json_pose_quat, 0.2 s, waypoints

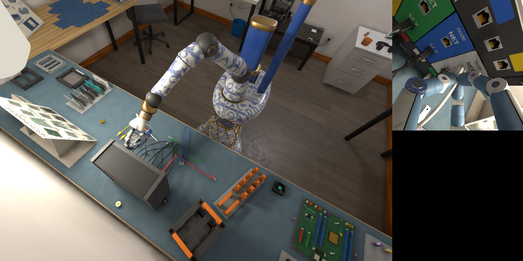R 693 -310 175, 84 -7 -54, 19 -89 42, 3, tips 0 -10 146, 8 4 145, -8 4 146. Base. Camera 915 93 953, -49 -18 -85, -45 89 7
{"arm": {"position": [0.693, -0.310, 0.175], "rotation": [0.143, 0.856, 0.189, 0.459], "gripper": 0.003, "thumb": [0.000, -0.010, 0.146], "index": [0.008, 0.004, 0.145], "middle": [-0.008, 0.004, 0.146]}, "base": [0.000, 0.000, 0.000]}

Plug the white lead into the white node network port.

{"arm": {"position": [0.704, -0.309, 0.173], "rotation": [0.142, 0.856, 0.189, 0.459], "gripper": 0.005, "thumb": [0.000, 0.006, 0.137], "index": [-0.010, -0.006, 0.132], "middle": [0.013, -0.008, 0.131]}}
